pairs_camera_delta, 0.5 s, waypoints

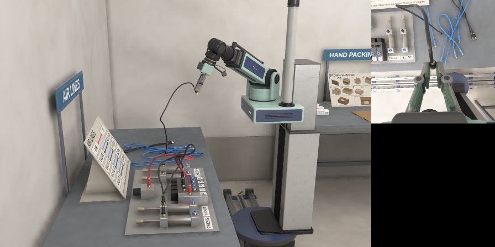R 62 -180 1946, -40 88 24, -5 -29 96, 11. Base. Camera 1591, -1 -96 -28

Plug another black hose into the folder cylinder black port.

position x=-59 y=+181 z=-85 rotation rx=-0.9 ry=-4.8 rz=+4.9 grip=-11 | base forward=+0 left=+0 turn_left=+0.0
